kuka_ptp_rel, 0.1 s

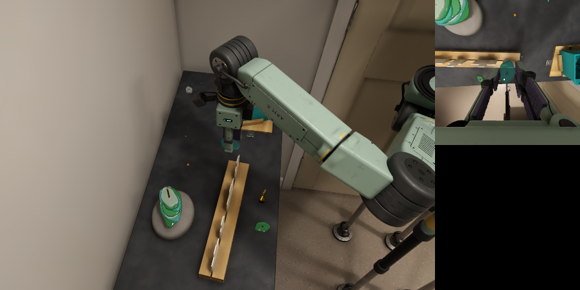R joints -68 110 75 101 67 100 -34, 679 109 186, -1 -1 -100, -6 -100 1, 29. Torso joints 608. Camera 634 617 840, 9 -60 -80, -99 -15 0

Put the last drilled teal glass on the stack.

PTP_REL {A1 1.05, A2 -0.13, A3 1.26, A4 -4.46, A5 1.14, A6 0.42, A7 2.05}
GRIP(23.9)
